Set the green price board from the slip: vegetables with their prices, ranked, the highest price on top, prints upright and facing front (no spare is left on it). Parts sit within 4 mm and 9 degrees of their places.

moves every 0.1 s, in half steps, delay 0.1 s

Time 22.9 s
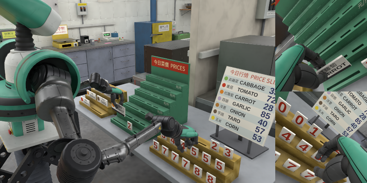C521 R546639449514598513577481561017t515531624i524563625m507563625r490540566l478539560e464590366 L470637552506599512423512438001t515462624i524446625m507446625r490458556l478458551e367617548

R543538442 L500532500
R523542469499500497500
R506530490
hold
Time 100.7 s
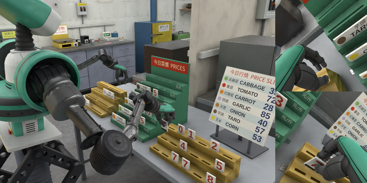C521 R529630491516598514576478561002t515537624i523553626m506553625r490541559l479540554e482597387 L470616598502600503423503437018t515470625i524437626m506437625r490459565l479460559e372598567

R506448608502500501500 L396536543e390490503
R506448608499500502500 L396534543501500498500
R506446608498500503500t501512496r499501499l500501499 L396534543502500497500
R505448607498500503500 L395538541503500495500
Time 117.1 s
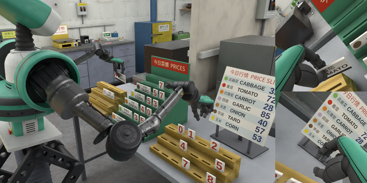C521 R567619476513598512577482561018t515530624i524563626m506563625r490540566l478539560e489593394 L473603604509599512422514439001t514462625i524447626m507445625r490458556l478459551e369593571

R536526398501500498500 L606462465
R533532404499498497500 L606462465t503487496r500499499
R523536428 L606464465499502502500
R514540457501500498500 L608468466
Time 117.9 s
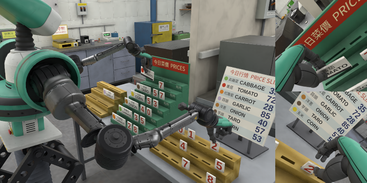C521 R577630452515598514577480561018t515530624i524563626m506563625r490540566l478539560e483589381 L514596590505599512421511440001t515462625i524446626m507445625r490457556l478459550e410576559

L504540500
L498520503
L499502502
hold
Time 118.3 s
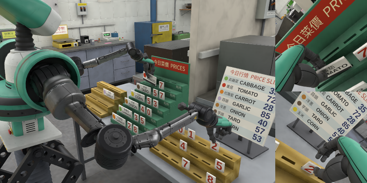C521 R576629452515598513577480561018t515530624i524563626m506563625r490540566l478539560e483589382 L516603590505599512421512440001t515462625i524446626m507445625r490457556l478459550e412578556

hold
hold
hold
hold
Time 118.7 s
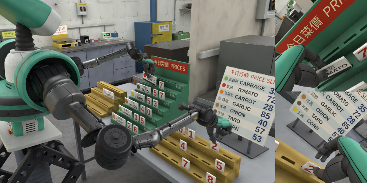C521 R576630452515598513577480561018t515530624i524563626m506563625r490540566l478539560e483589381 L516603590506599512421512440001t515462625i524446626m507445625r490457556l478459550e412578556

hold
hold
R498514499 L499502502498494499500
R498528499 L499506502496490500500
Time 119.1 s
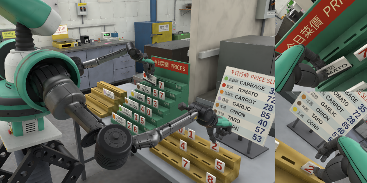C521 R576630452515598513577480561018t515530624i524563626m506563625r490540566l478539560e483589382 L516603590506599512421512440001t515462625i524446626m507445625r490457556l478459550e412578556

R498536499 L499508502494488499500
R500532500 L501506503494490499500
R500520500 L501508503
L500510500500498500500
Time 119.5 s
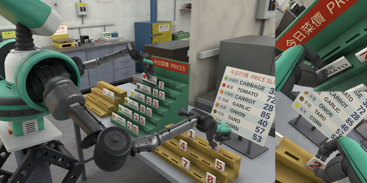C521 R576636452515598514577480561018t515530624i524563626m506563625r490540566l478539560e482591382 L516605591505599508426510433001t515462625i524446626m507445625r490457556l478459550e413578556

L499510497
L500510496
L500510500496500495500
L498512503491500492500
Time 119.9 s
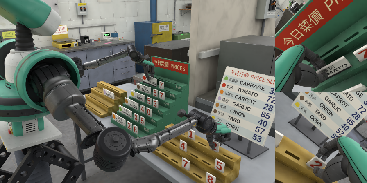C521 R576637452515598513577480561018t515530624i524563626m506563625r490540566l478539560e482592383 L516607590506599509426510433001t515462625i524446626m507445625r490457556l478459550e413579555

hold
L496502502
hold
hold
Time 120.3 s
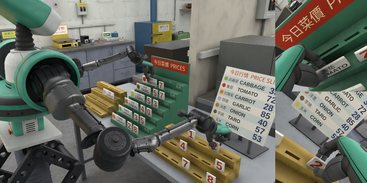C521 R576637452515598513577480561018t515530624i524563626m506563625r490540566l478539560e482592383 L516608591509599505427510433001t515462625i524446626m507445625r490457556l478459550e412580556

L500498500
hold
Rt500503500i500496500m500497500 Lt502490497i499505498m499504498
Rt500505500i500494500m500495500 L500504500t501497499i500502499m500501499
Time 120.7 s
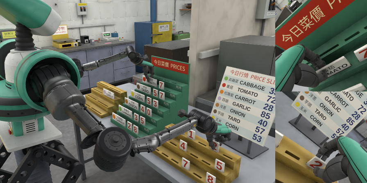C521 R576637452515598513577480561018t515530624i524563626m506563625r490540566l478539560e482592383 L516608591509599505427510433001t515462625i524446626m507445625r490457556l478459550e412580556

Rt500505500i500494500m500495500 L500508500t500501500i500499500m500499500
Rt500505500i500494500m500495500 L500508500t500501500i500499500m500499500
Rt500505500i500494500m500495500 L499504502t500502500i499498500m500498500
Rt500505500i500494500m500495500 Lt500502500i499497500m500497500
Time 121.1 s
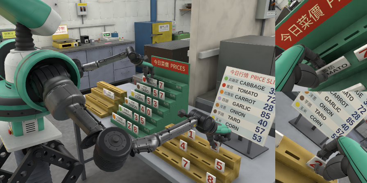C521 R576637452515598513577480561005t515536625i524556626m506557625r490540566l478539560e482592383 L516609591509599505427510433005t515464625i524445626m507444625r490457556l478459550e412581556

Rt499500500i500498499m500494500 L499496502t500505500i500493500m500494500r500501501l500501501
Rt500505498i499496498m500498499 L498480499t500506499i500492499m500494500r500501502l500501503
R500498500t501510496i498494497m500498497r500500498l500501498 L495460501t500504500m500493501r500500505l501502506
R500482500t502517495i499496498m500498498r500500497l501500497 L474446508i500498500r500501504l501501505
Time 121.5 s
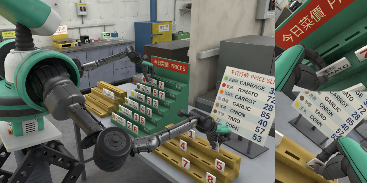C521 R576636452515598513577480561003t515534625i524551626m506553625r490540566l478539560e482592383 L516607591509599505427510433017t515469624i523438625m507438625r490458557l478460552e412580556

R498462503t502516495i499497498m500497498r500500497l501501497 L450444517501500498500m500499500r500502506
R491446523500498500500t502515495i499497498r500500497l501501497 L423474525502502497500t501499500m500501500r500501505l500500502
R483442548i499497498r500500497 L407510529504502498500r500501504l500500502e410542547
R475450578499500502500 L400536532503502499500r500500502
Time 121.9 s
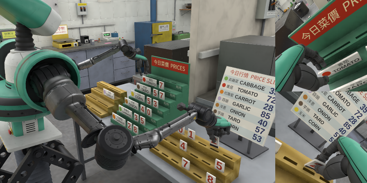C521 R575629455514598513576481562002t514536625i523551626m507553624r490540562l479540556e483590382 L504599594511599507426512433019t515470625i523437626m507436625r490460564l478461557e404582562

R469458597i500498498m499496498r500500497l500500498 L401544530503504499500r500500501l500500502
R468464606499500502500 L401546530503504499500
R465468607499500502500 L401544530503502499500
R465468607499500502500t504514496r500501498l500501498 L402542529503502499500
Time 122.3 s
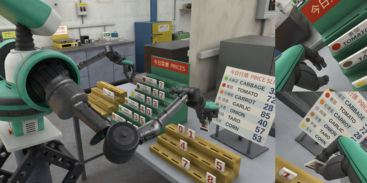C521 R569621475513598512577482562001t514536625i524550626m506553624r490540559l479540553e488592390 L484608601512599509425515435018t515470625i523437626m507436626r490460566l478461559e383591569

R464468606 L402542529504502498500l501500500
R465466607499500502500 L402542529
R465468607r500501499l500501499 L404544530501504498500
R465468607499500502500 L408548530503504499500
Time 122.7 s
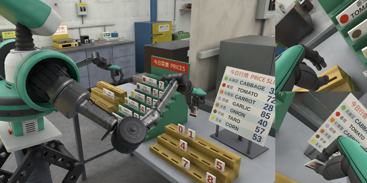C521 R562614497512599511577484562002t514535625i524550626m506553624r490541558l478541552e492595406 L464616606514598511425518436018t515470625i523437626m507436626r490460566l479461559e360595570

R465470607 L418550526503502499500
R465468607499502502500r499501499 L443548518e436482495
R464468606499502502500 L469544510501500498500
R466468605499500502500 L488528505
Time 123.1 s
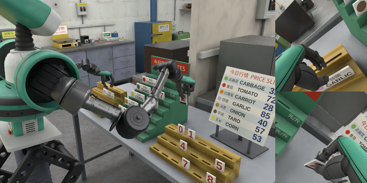C521 R554608519511599510578485561002t514535625i524550626m506553624r490542556l478542551e495595425 L449626611515598513424520438018t515470625i523437626m507436626r490460566l479461559e342592569

R466468605499500502500
R466468605
R464470606497500501500 L498500499
R465480604 L498500499
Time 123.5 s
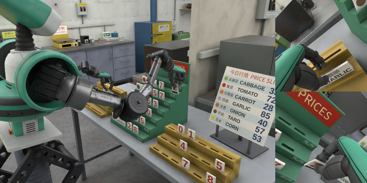C521 R547601540510599509578487561002t514535625i524550626m506553624r490542556l478542551e494589445 L449629611515598513424520438018t515470625i523437626m507436626r490460566l479461559e340592568

R467492596
R477516568
R489534535
R498530511
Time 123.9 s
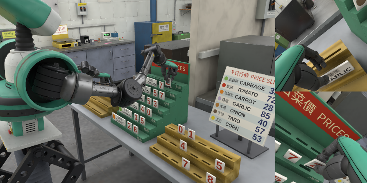C521 R541602558509599508578488561002t514535625i524550626m506553624r490542556l478542551e489582462 L448629612515598513424520438018t515470625i523437626m507436626r490460566l479461559e340592568

R502512501502500501500t504515495i499498499r500501499
hold
hold
hold
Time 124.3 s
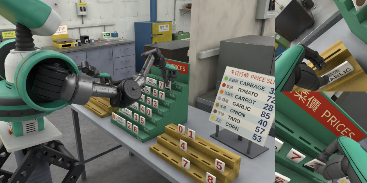C521 R541604558509599508578488561002t514536625i524551626m506553624r490543556l478542551e488583463 L448629611515598513424520438018t515470625i523437626m507436626r490460566l479461559e340592568

hold
hold
hold
hold
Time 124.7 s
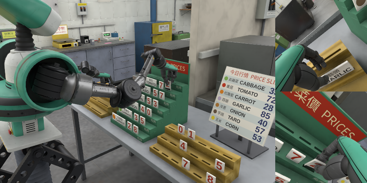C521 R541604558509599508578488561002t514536625i523551626m506553624r490543556l478542551e488583463 L448629611515598513424520438018t515470625i523437626m507436626r490460566l479461559e340592568

hold
hold
hold
hold
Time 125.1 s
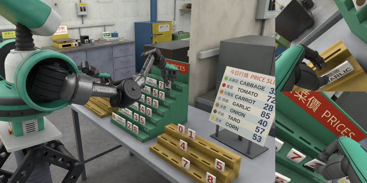C521 R541604558509599508578488561002t514536625i523551626m506553624r490543556l478542551e488583463 L448629611515598513424520438018t515470625i523437626m507436626r490460566l479461559e340592568

R500500500496504502500
R502502501494510506500
R502504504493512508500
R503506502493512508500
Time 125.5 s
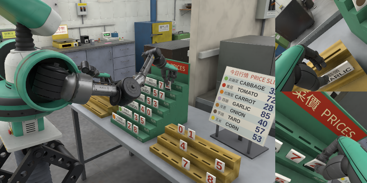C521 R541605558507600505581491558002t514536625i523551626m506553624r490543556l478542551e488581464 L448629611515598513424520438018t515470625i523437626m507436626r490460566l479461559e340592568

R503504502493512508500
R503504502494510506500
R502504501498506503500t505515495i500499499m500497499
R500508500
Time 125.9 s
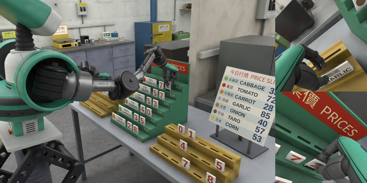C521 R542606559502600501585498552002t514536625i524551626m506553624r490543556l478542551e486576469 L448629611515598513424520438018t515470625i523437626m507436626r490460566l479461559e340592568

R500510500
R500512500
hold
hold
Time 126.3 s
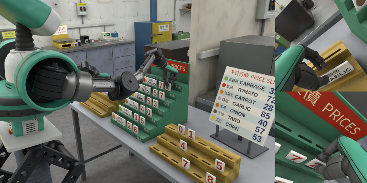C521 R542608559502600501586498552002t515536625i524551626m507554625r490543556l478542551e485577469 L448629611515598513424520438018t515470625i523437626m507436626r490460566l479461559e340592568

hold
R498506499t504511496
R499512497t501504499i500499500m500499500
R501512498t500499500i500501500m500501500
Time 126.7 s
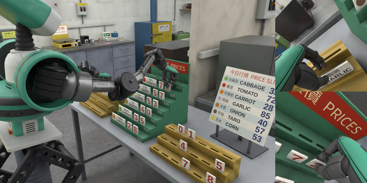C521 R541609559502600501586498552002t515535625i524551626m507554625r490543556l478542551e485577469 L448629611515598513424520438018t515470625i523437626m507436626r490460566l479461559e340592568

Rt500499500i500502501m500502500
Rt500498500i500503501m500502500
R500496500t500498500i500505501m500503500
R500478500t500495499i500510501m500507500r500499501l500499501
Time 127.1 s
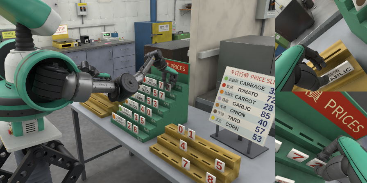C521 R542610559502600501586498552006t515533625i524554627m507555625r490543556l478542551e485578469 L448629611515598513424520438018t515470625i523437626m507436626r490460566l479461559e340592568

R501458491t500495500i499507499m500511501r500499502l500500503
R504452461t500498500i500510500m500507501r500498506l500499504e526502464
R513462426501498498500i501508499m500502500r500499504l501498506
R517490399t501501500i501504499m500499500
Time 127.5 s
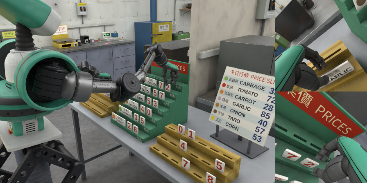C521 R542603554502600501586497552019t515529625i523562627m507565625r490541560l478541554e488577466 L448629612515598513424520438018t515470625i523437626m507436626r490460566l479461559e340592568

R519518388501496498500r500498503l500500502
R518532386502496497500t500501500i500499499r500498503l500500502
R519534388502496497500r500499503
R517536387501496498500l501499502
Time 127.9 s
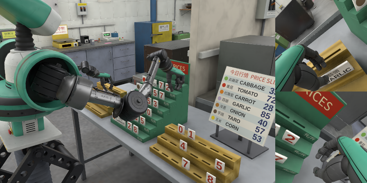C521 R546606532505600503584494554019t515530625i524563625m507564625r490539564l478540558e494589446 L449629611515598513424520438018t515470625i523437626m507436626r490460566l479461559e340591568

R517536387501496498500r500501501
R517534387504498498500r500501501
R519534388504498498500r500501501
R519534388501496498500e485504387
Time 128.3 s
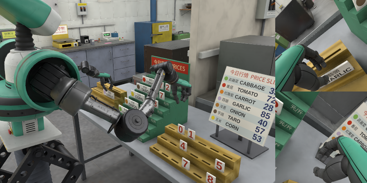C521 R550613509507600506583491555018t515530625i524563625m507564625r490540565l479539560e493597424 L448629611515598513424520438018t515470625i523437626m507436626r490460566l479461559e340591568

R519534388501496498500
R519532388502498497500
R517534387502498497500
R517534387502496497500
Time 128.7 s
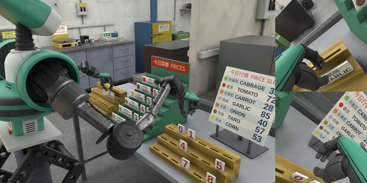C521 R554620486509599507581488557018t515530625i524563625m507564625r490540566l479539560e489597400 L448629611515598513424520438018t515470625i523437626m507436626r490460566l479461559e340592568

R518534390502496497500
R518532390
R518532390501498498500
R518532390502496497500
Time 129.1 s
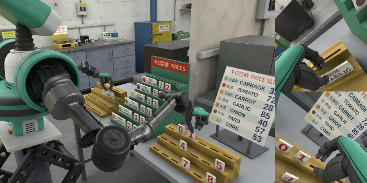C521 R558627463511599509580486559018t515530625i524563625m507564625r490540566l479539560e482590380 L448629611515598513424520438018t515470625i523437626m507436626r490460566l479461559e340591568

R517536387502496497500e451484448
R517538387502498497500
R516540389501498498500
R517546396501498498500
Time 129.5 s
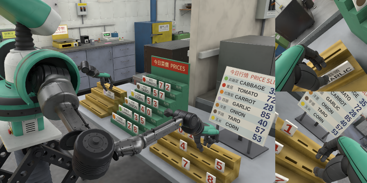C521 R562634441513598512578482560018t515530625i524563625m507564625r490540566l479539560e473585369 L448629611515598513424520438018t515470625i523437626m507436626r490460566l479461559e340591568

R516554410501498498500
R510558439
R504552470
R501532491
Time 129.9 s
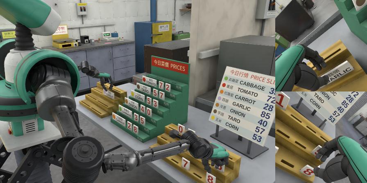C521 R565644425514598513577481561018t515530625i524563625m507564625r490540566l479539560e466589367 L448629611515598513424520438018t515470625i523437626m507436626r490460566l479461559e340591568

hold
hold
hold
R500514500501498498500
R502528501t500504500i500497500m500497500
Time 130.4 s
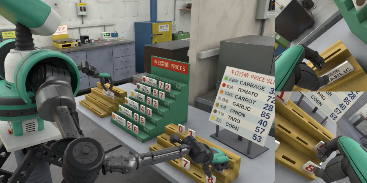C521 R565647424514598513577481561018t515530625i524563625m507564625r490540566l479539560e466590368 L448629611515598513424520438018t515470625i523437626m507436626r490460566l479461559e340591568

R502536501t500506500i500495500m500495500
R500532500t500506500i500495500m500495500
R498522499t500506500i500495500m500495500
Rt500506500i500495500m500495500
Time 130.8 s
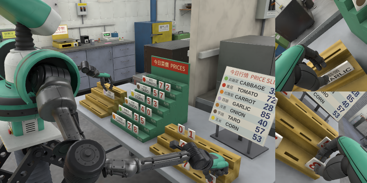C521 R565654424514598514576480562009t515535625i524559625m507559625r490540566l479539560e466593369 L448629611515598513424520438018t515470625i523437626m507436626r490460566l479461559e340591568

Rt500506500i500495500m500495500
Rt500503499i499498499m500499499
Rt501508497i499497498m499497498r500500499l500500499
R500498500t501512495i499496498m499496497r500500497l500500497
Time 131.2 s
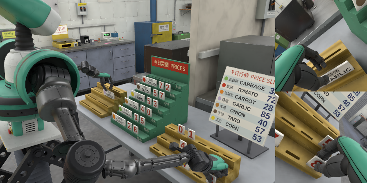C521 R565654424515598514576480562003t515538626i524556626m507556626r490540566l479539560e466594370 L448629611515598513424520438018t515470625i523437626m507436626r490460566l479461559e340591568

R500480500t501513495i499495498m499495497l501500497
R500458500i499494498r500500497
R501434503r500500497l501501497
R498418508501500498500
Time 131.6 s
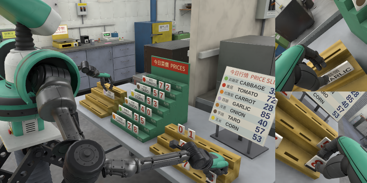C521 R565651424515598514576480562002t515539624i524556625m506556625r490540563l479539557e466592369 L449629611515598513424520438018t515470625i523437626m507436626r490460566l479461559e340591568

R495404525502500497500r500500497l500500498
R492404546503500495500m500495498r500501497l500500498
R488418572507500492500
R483438592508500491500r500501498l500501498e517490503
